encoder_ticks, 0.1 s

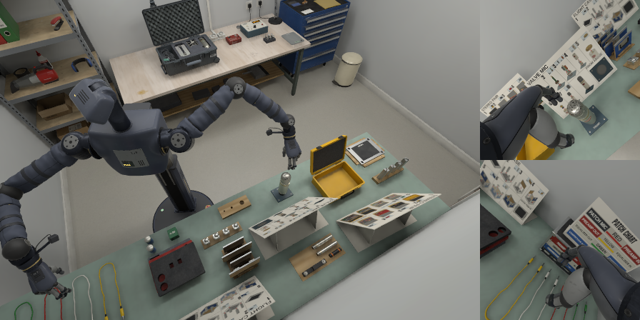R joints 69 58 -66 101 75 -61 9, 581 -240 1123, 0 0 -100, 84 54 0, 71, tips 15 4 125, 23 89 126, 7 90 126, -10 40 66, -21 39 59. L joints 50 133 -113 80 7 45 82, 48 732 1090, 0 -1 -100, -97 -24 0, 71, tips 15 -4 125, 24 -89 125, 6 -90 125, -10 -40 66, -22 -40 59. Torso joints 839. Base. Camera 757 472 2153, -57 1 -82, 5 100 -3
2838,2702,1294,3197,2900,1352,2150,71,15,4,125,23,89,126,7,90,126,-10,40,66,-21,39,59,2617,3565,765,2953,2132,2559,2977,71,15,-4,125,24,-89,125,6,-90,125,-10,-40,66,-22,-40,59,839,0,0,2048

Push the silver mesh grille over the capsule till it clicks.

2837,2702,1294,3196,2901,1352,2149,71,15,4,125,23,89,126,7,90,126,-10,40,66,-21,39,59,2629,3596,737,2910,2130,2631,2958,70,15,-4,125,24,-90,125,6,-90,125,-10,-40,66,-21,-39,60,839,0,0,2048
